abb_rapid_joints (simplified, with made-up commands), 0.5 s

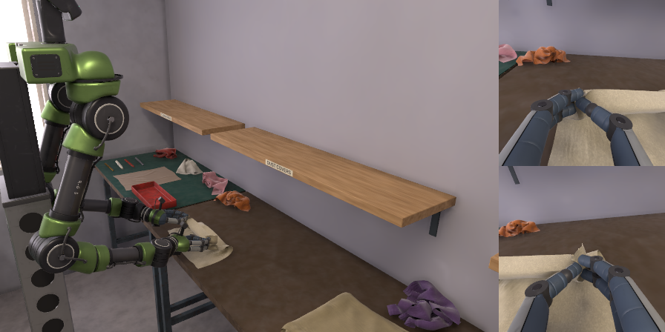R joints -11 -32 103 97 -32 -5, 432 -116 843, 96 3 -28, 3 -100 0, 0, tips 0 -8 146, 12 3 147, -12 5 147. L joints -4 -29 101 90 -44 -2, 447 109 842, 95 -14 -28, -14 -99 0, 0, tips 0 0 144, 12 -6 147, -12 -14 143. Torso joints 648. Base. Camera -158 -1298 1607, 52 78 -33, 83 -56 0
T_ROB_R: MoveAbsJ [-11.0,-32.4,103.5,97.0,-31.6,-5.2], v10, fine, tool0;
T_ROB_R: g_MoveTo 0.0;
T_ROB_R: Set_thumb [0.0,-8.4,145.6];
T_ROB_R: Set_index [11.5,3.4,147.4];
T_ROB_R: Set_middle [-11.5,4.6,146.8];
T_ROB_L: MoveAbsJ [-3.9,-29.1,101.5,90.3,-44.2,-2.1], v10, fine, tool0;
T_ROB_L: g_MoveTo 0.0;
T_ROB_L: Set_thumb [0.0,-0.3,143.5];
T_ROB_L: Set_index [11.5,-6.1,147.4];
T_ROB_L: Set_middle [-11.5,-13.9,142.9];
Set_torso [647.7];
Set_base [0.0,0.0,0.0];

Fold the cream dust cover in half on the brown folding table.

T_ROB_R: MoveAbsJ [-15.3,-34.0,98.2,116.7,-29.9,-26.9], v200, fine, tool0;
T_ROB_R: Set_thumb [0.0,17.6,130.8];
T_ROB_R: Set_index [11.5,-18.2,135.2];
T_ROB_R: Set_middle [-11.5,-15.2,135.9];
T_ROB_L: MoveAbsJ [-3.3,-30.5,96.1,100.4,-45.9,-16.3], v100, fine, tool0;
T_ROB_L: Set_thumb [0.0,-20.0,131.2];
T_ROB_L: Set_index [11.5,17.3,135.5];
T_ROB_L: Set_middle [-11.5,-9.0,141.0];
Set_base [0.2,0.0,0.0];
